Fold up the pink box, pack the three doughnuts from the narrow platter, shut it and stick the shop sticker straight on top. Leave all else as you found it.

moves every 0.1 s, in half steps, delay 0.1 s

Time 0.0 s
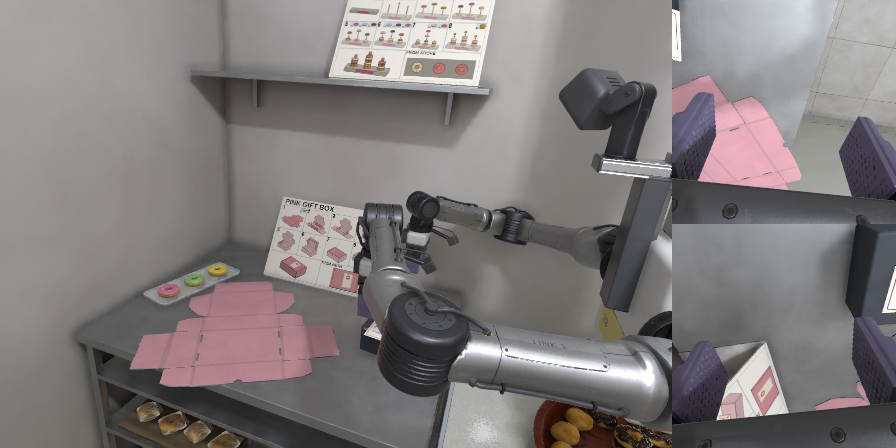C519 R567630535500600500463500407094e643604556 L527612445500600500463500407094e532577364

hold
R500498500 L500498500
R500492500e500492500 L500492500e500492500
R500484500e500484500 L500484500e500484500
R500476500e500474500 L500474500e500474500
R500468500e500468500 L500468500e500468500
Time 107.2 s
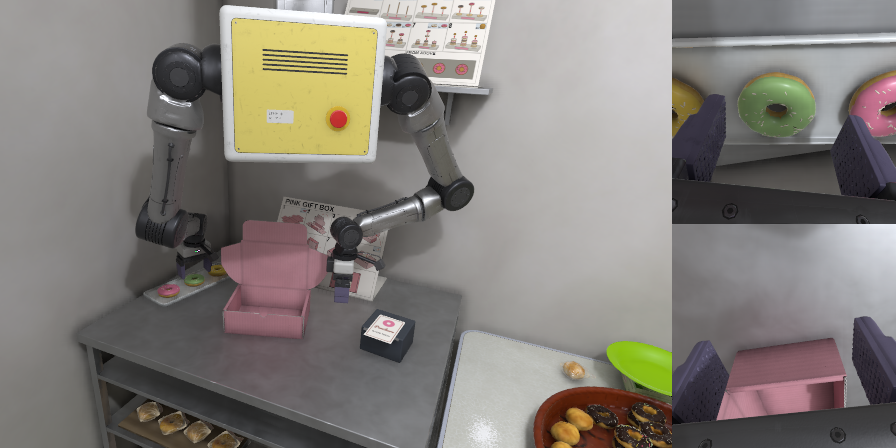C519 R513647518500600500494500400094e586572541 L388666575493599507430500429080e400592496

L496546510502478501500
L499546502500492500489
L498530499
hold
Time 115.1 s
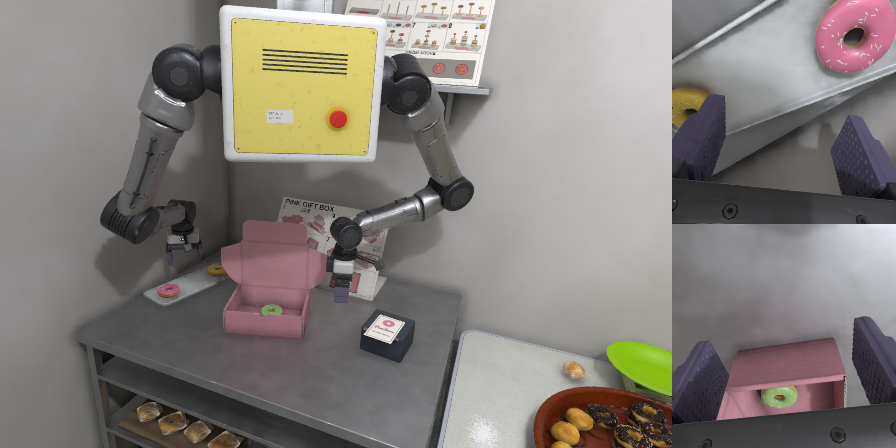C519 R513647518500600500494500400094e586572541 L385655574497599510404500472081e385588490

L592530563500492500500
L568546558500494500500
L537538535
L513514513
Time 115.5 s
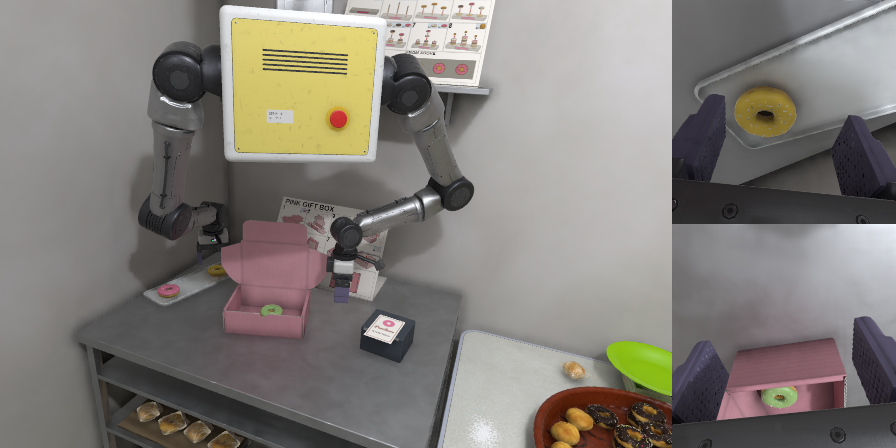C519 R513647518500600500494500400094e586572541 L405662588496600509406500466081e401589507

hold
hold
hold
hold
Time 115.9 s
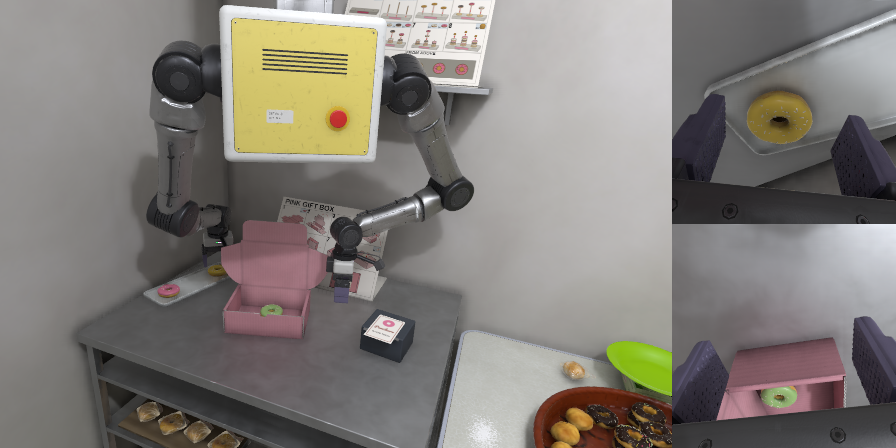C519 R513647518500600500494500400094e586572541 L406662588496599509406500466081e401589507

L498500499
L498502499
hold
hold
hold
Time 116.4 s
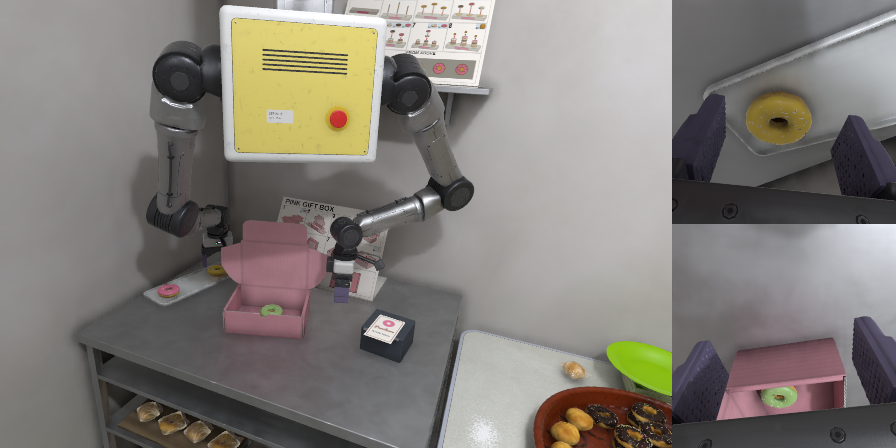C519 R513647518500600500494500400094e586572541 L406663588496599509406500466081e401589507

L486516531500480500500
L476534558500464500500
L478542559502468501500
L488546535502480501500
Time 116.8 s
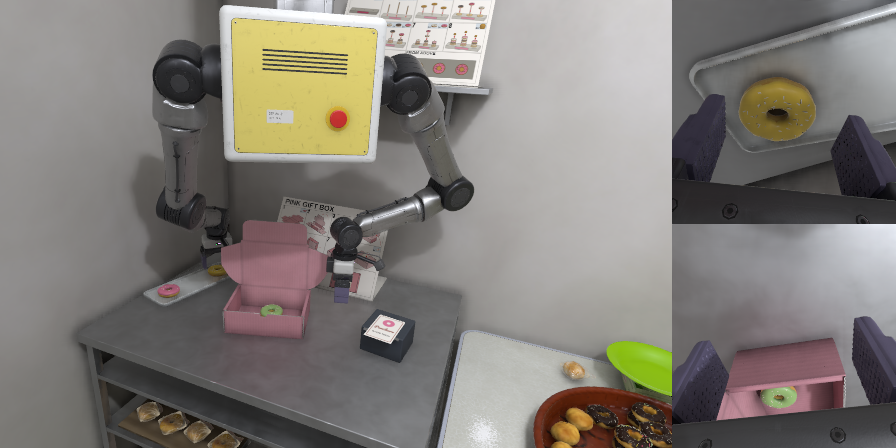C519 R513647518500600500494500400094e586572541 L403667596495599509412500452081e404587515

L495550509
L500544504500498500489
L500526500500500500500
hold
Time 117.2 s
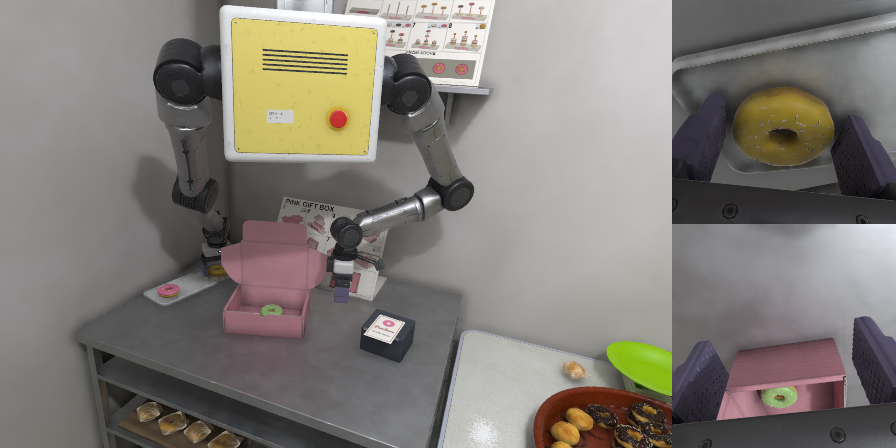C519 R513647518500600500494500400094e586572541 L402677598494599509415500447081e409581529

L499502497
hold
hold
L498500499500500500490
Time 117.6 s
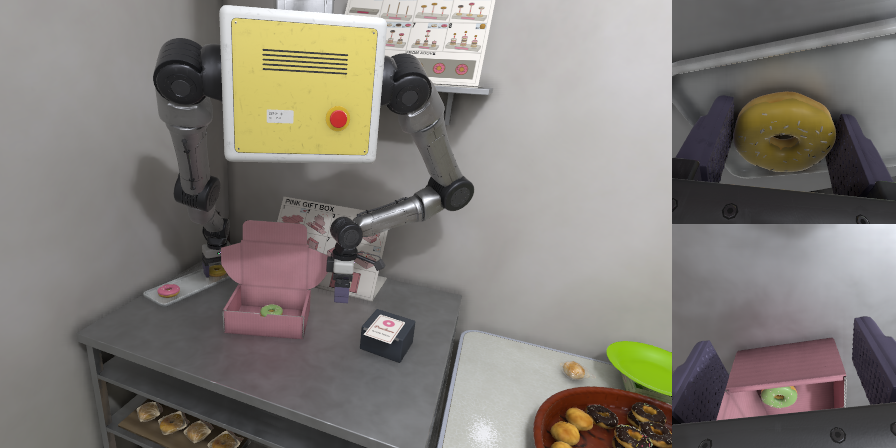C519 R513647518500600500494500400094e586572541 L402677598494599509415500447070e410580531

hold
L500500500500500500497
hold
hold
hold
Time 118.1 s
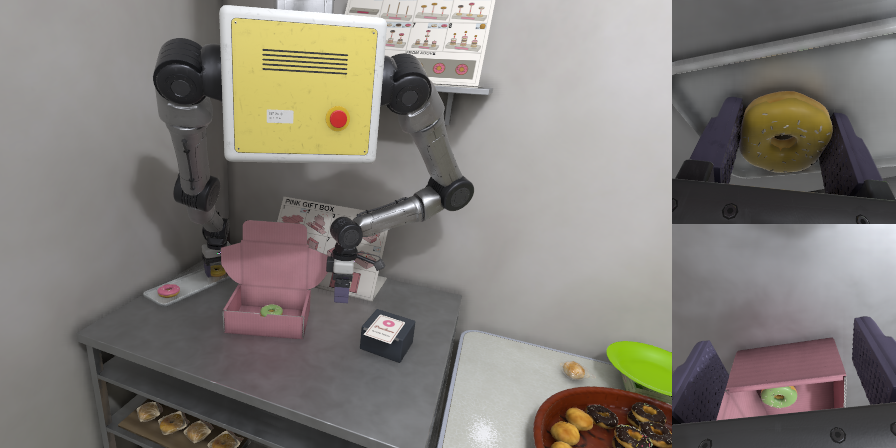C519 R513647518500600500494500400094e586572541 L402677598494599509415500447059e410580530

hold
hold
hold
L502500501
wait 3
L499474502
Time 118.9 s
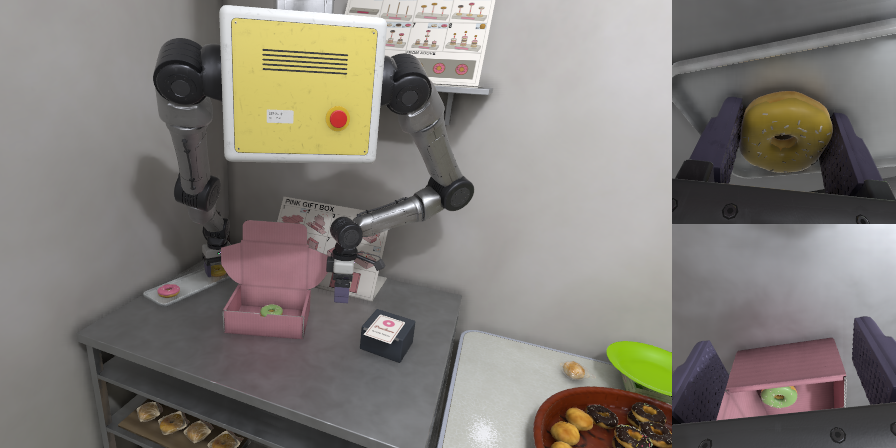C519 R513647518500600500494500400094e586572541 L402677598494599509415500447059e410579531

L499446502
L496430495
L493422484500502500500
L485416467500504500500
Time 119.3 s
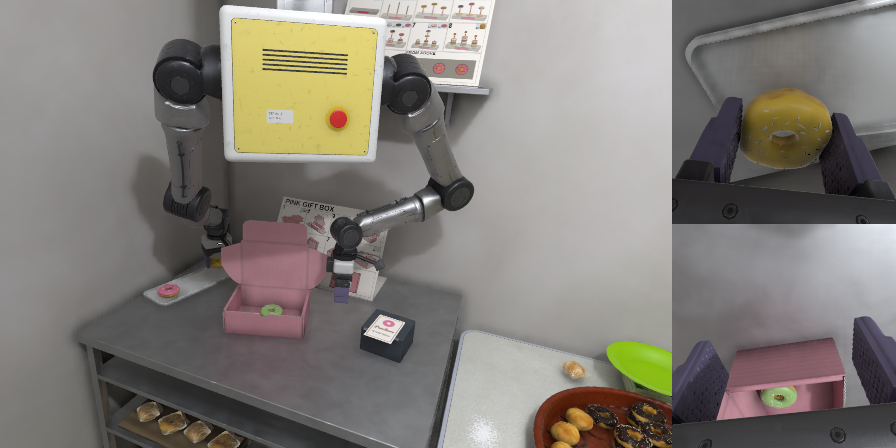C519 R513647518500600500494500400094e586572541 L401666598494599509415500447059e406584522

L469436432500508500500e442524404
L454464399498512499500
L447486379498514499500
L448494377500516500500
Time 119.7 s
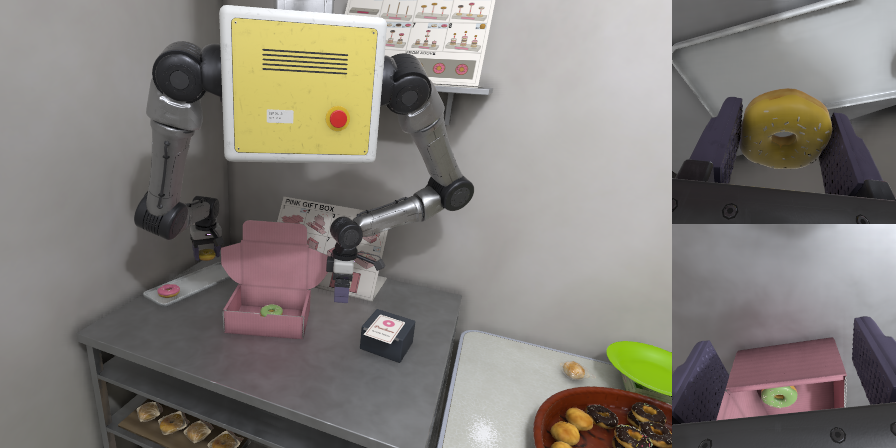C519 R513647518500600500494500400094e586572541 L395655583495599509412500453059e396589502

L457498375500516500500
L465498373500516500500
L476498371498514499500
L489500372498516499500
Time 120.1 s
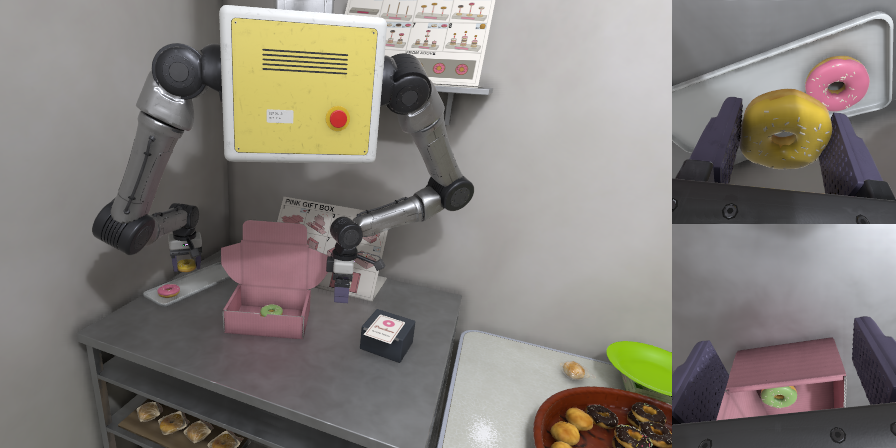C519 R513647518500600500494500400094e586572541 L387654554496599510407500464059e383587470

L514500377500516500500
L544502389500518500500
L582502419500518500500
L610502450500516500500
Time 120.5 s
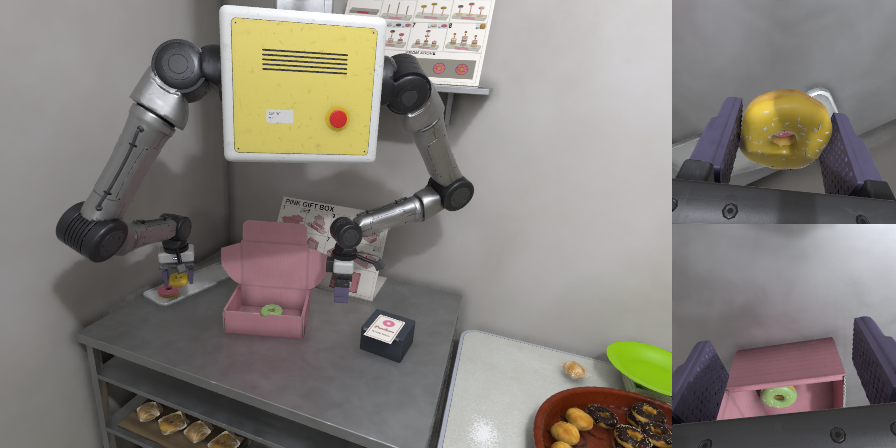C519 R513647518500600500494500400094e586572541 L395654531497599510403500476059e381582451

L627502472500516500500
L632502475498516499500
L629502476498516499500
L628502478500514500500
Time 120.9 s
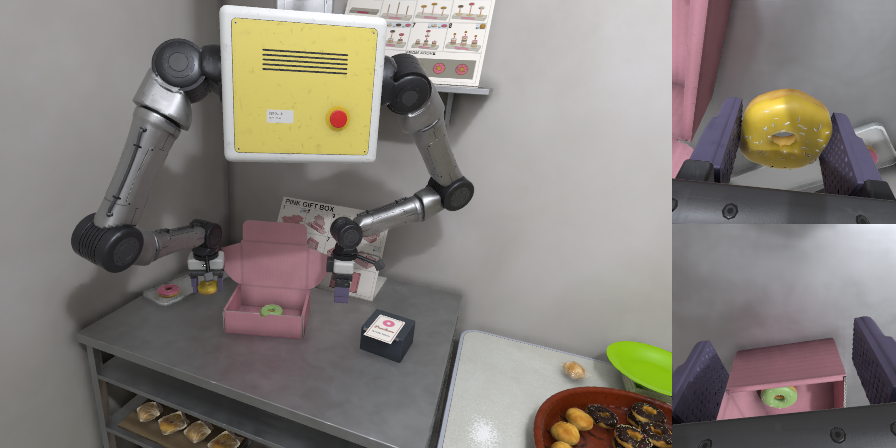C519 R513647518500600500494500400094e586572541 L418654527498599510401500485059e390585448

L628502478500514500500
L629500476500516500500
L629502476500516500500e568516504
L629502476500514500500
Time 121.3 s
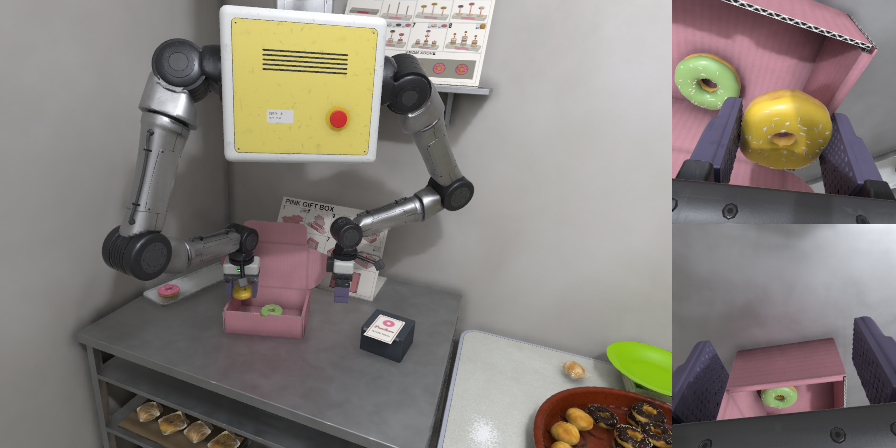C519 R513647518500600500494500400094e586572541 L444654522499599510400500496059e405590448

L628500478500514500500
L621500478498514499500
L578500487498510499500
L531500495
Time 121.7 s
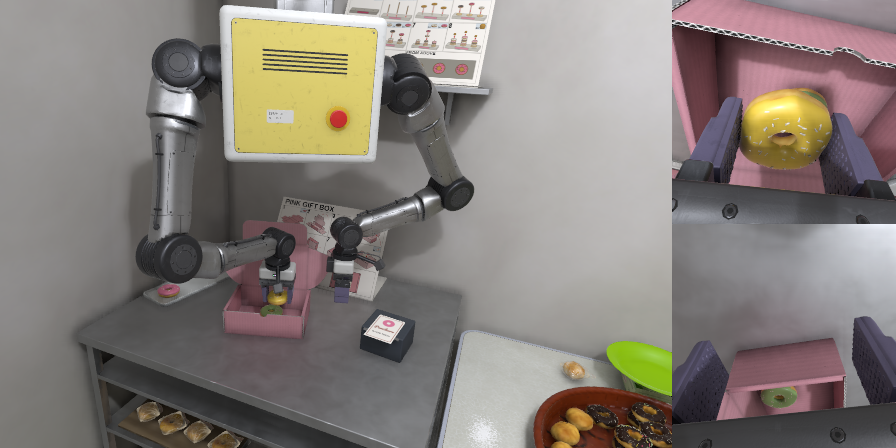C519 R513647518500600500494500400094e586572541 L471655518500600510400500506059e422592450

hold
hold
hold
hold
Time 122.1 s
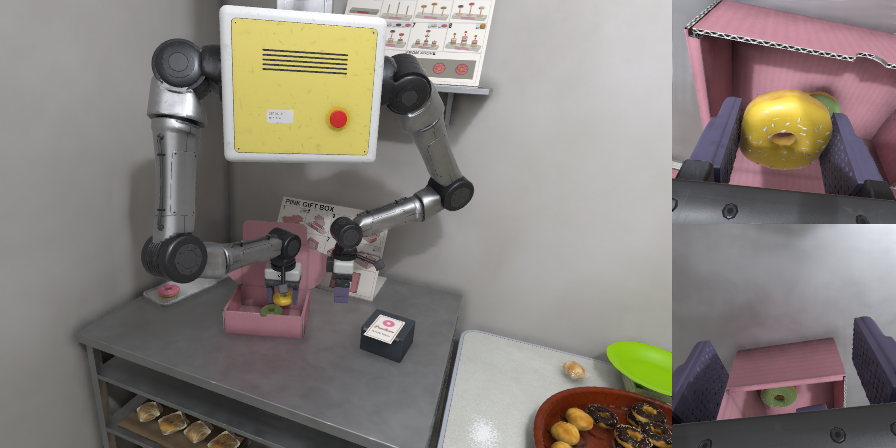C519 R513647518500600500494500400094e586572541 L471655518500600510400500507059e422592450

L497536501
L500572500
L500590500
L500580500
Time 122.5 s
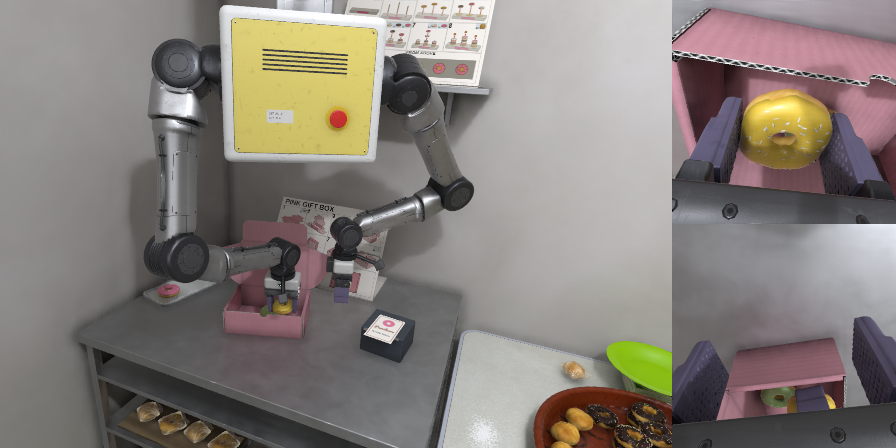C519 R513647518500600500494500400094e586572541 L471664518500600510400500507059e423593451

L498564499
L500546500501500498515
L500524500
L498508499
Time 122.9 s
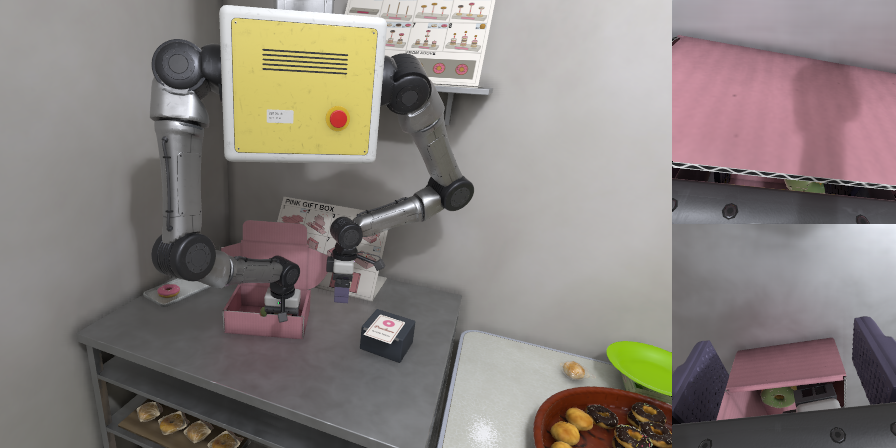C519 R513647518500600500494500400094e586572541 L471677518501599510400500507062e425594456

hold
hold
hold
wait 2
L500464500e489498491
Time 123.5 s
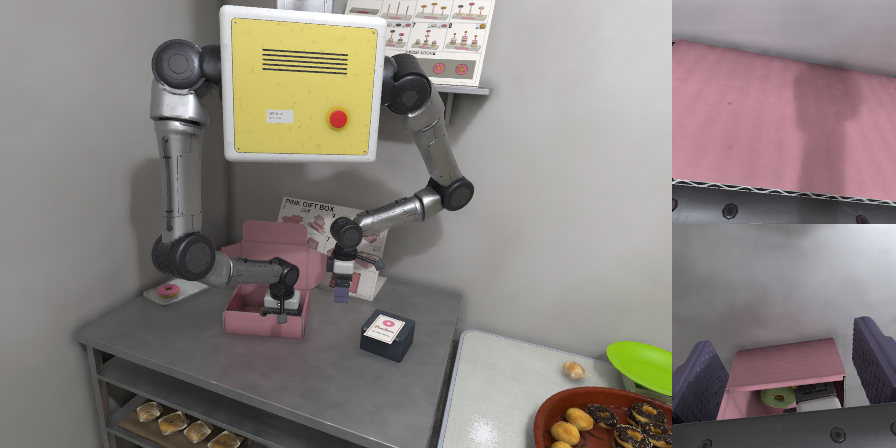C519 R513647518500600500494500400094e586572541 L471677518501599510400500507074e425594456

L500426500e483494478
L500396500e484492469
L492390502e485492470
L453418516499494502500e467494482
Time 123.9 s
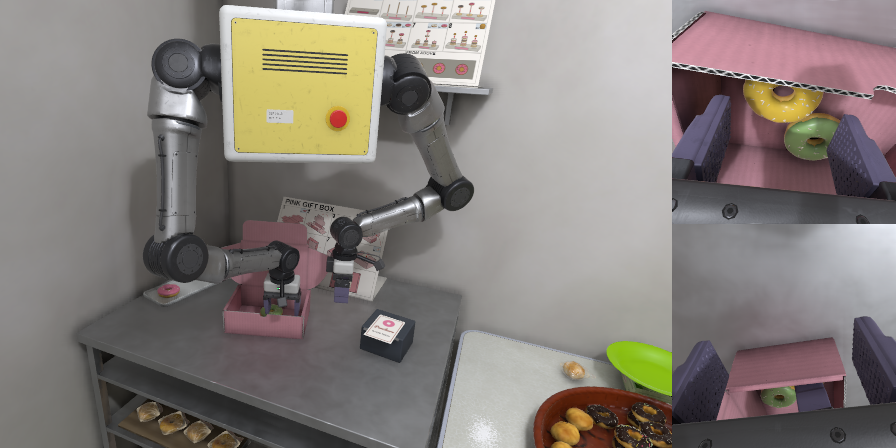C519 R513647518500600500494500400094e586572541 L470658518501599510400500507074e421593450

L410460529499488502500
L383492539501484503500
L380500539502484501500
L381504538500484500500
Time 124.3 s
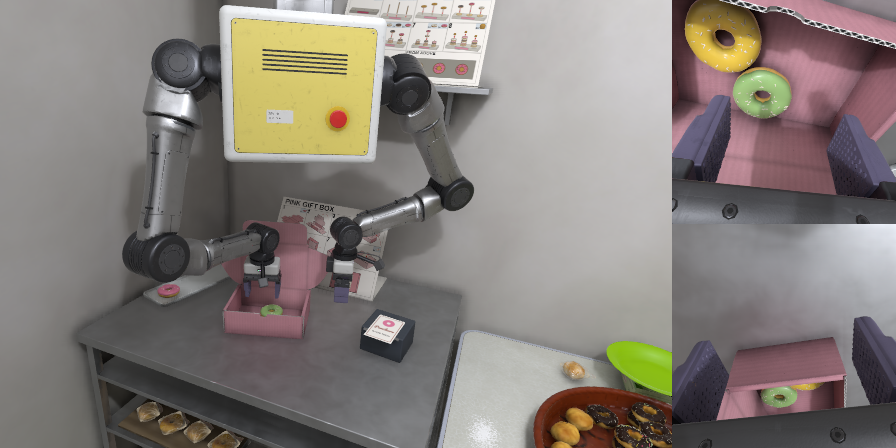C519 R513647518500600500494500400094e586572541 L453653523499599510400499498074e413592450

L380504539500484500506
L380504539500484500500
L381504538500486500504
L381504538500486500500
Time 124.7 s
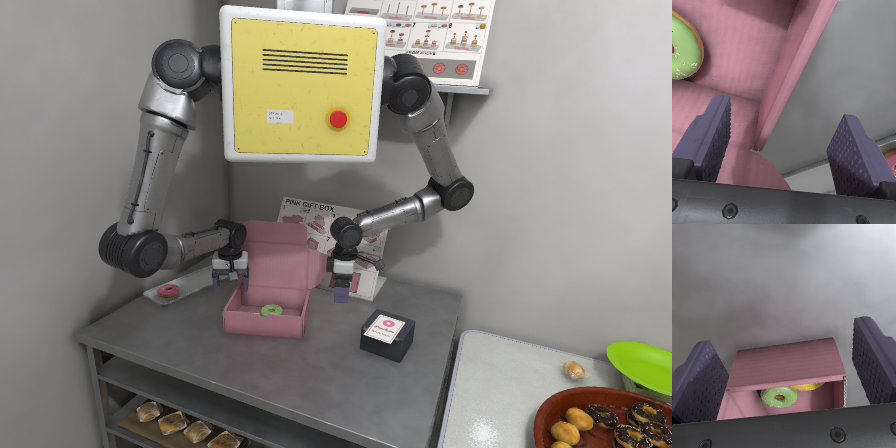C519 R513647518500600500494500400094e586572541 L428654531499599510401500487074e401590452

L378506538500484500506
L380506539500484500500
L381504538502484501500
L381504538502484501500
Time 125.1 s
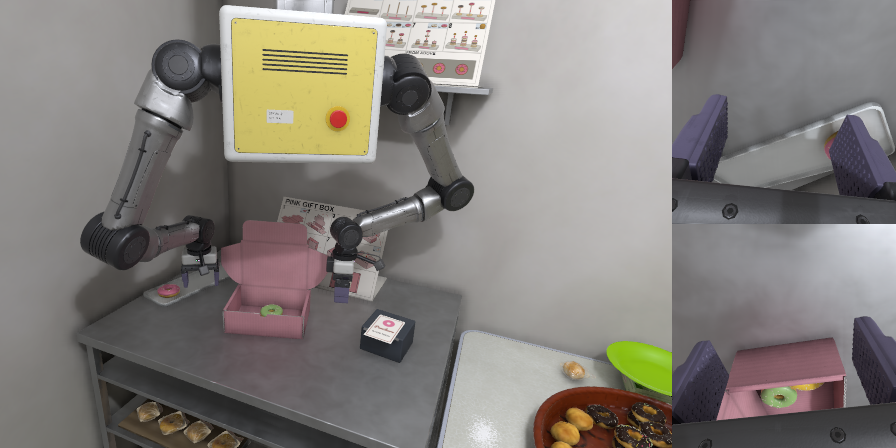C519 R513647518500600500494500400094e586572541 L403655539498599510403500477078e390588456

L384508537500484500500
L398528541500488500500
L418544539499490502500
L455536524
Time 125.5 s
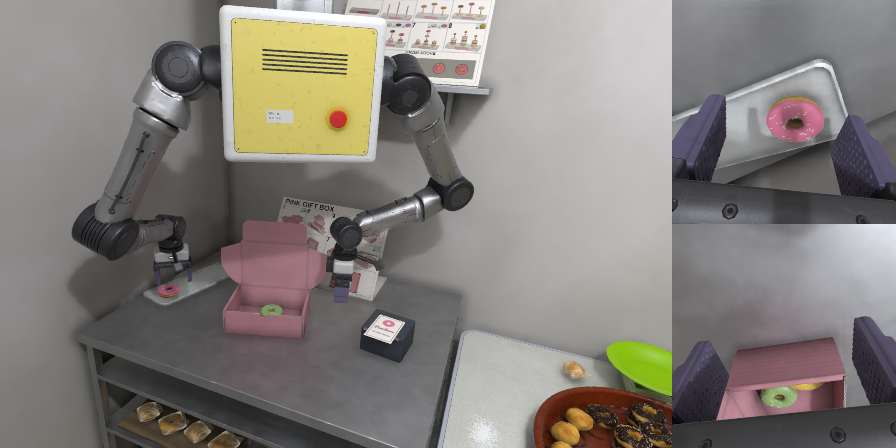C519 R513647518500600500494500400094e586572541 L381659546497599510406500467080e382586463

hold
L500502500
hold
L500504504500498500500
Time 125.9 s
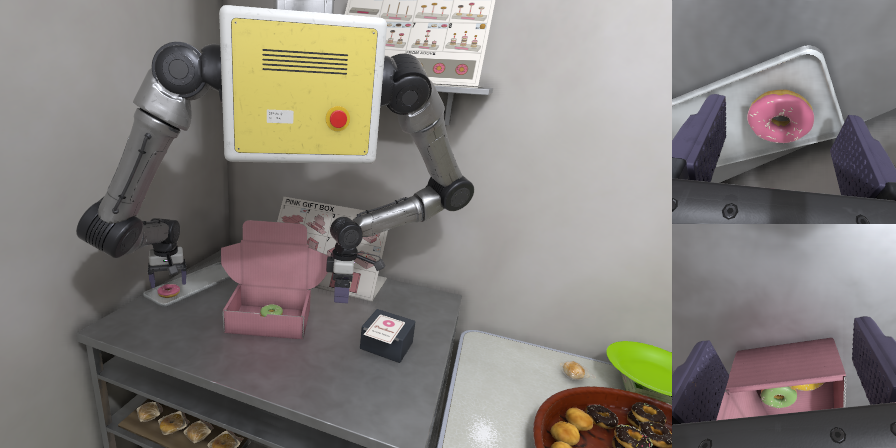C519 R513647518500600500494500400094e586572541 L377663548496600509406500465080e381586468

L488518528500482500500
L476534551500466500500
L478544552502468501500
L486546531502480501500
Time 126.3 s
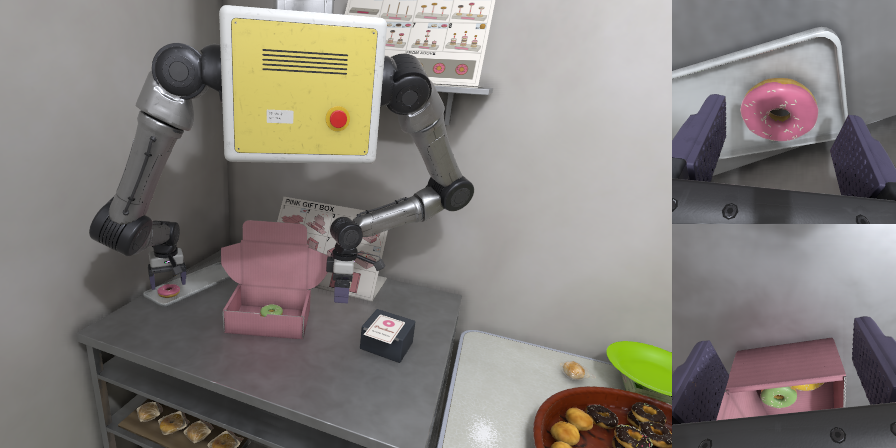C519 R513647518500600500494500400094e586572541 L374667555495600509412500452080e384588474

L495548509
L499542502500498500490
L502526501
L500510500
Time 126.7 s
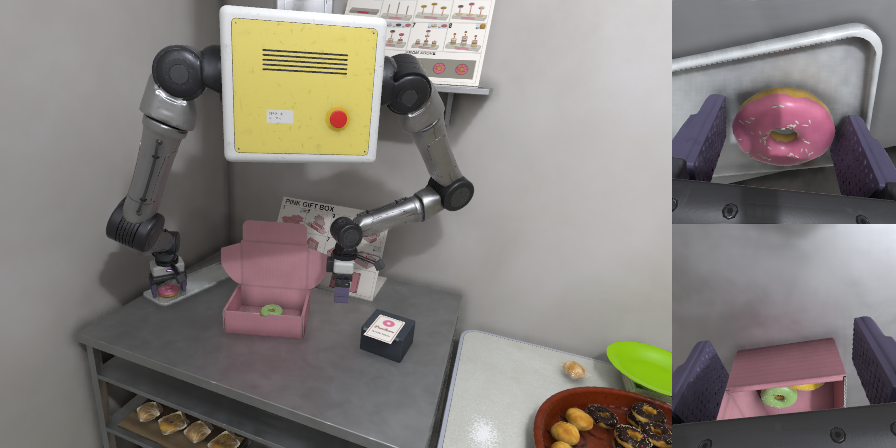C519 R513647518500600500494500400094e586572541 L373676557494599509415500447080e388590483

hold
L500500500
hold
L501500498500500500490
